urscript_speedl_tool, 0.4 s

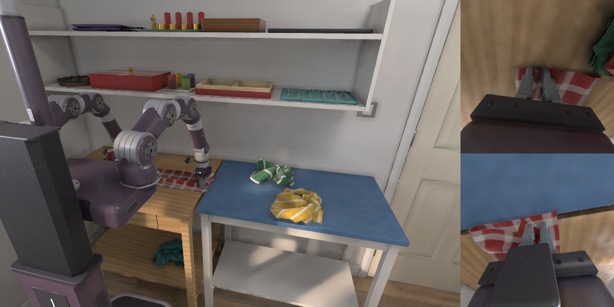R -135 722 1148, 0 100 1, -23 1 -97, 15. L -599 721 1274, -1 100 0, 23 1 97, 21. Base. Camera 1537, 0 42 91, 100 -1 0

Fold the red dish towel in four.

speedl(in_tool([0.000, 0.018, 0.000, 0.00, -0.01, 0.00]), a=5) # right
rq_move(174) # right
speedl(in_tool([0.001, -0.024, 0.002, 0.00, -0.01, 0.00]), a=5) # left
rq_move(143) # left
set_base([0.000, 0.000, 0.000])
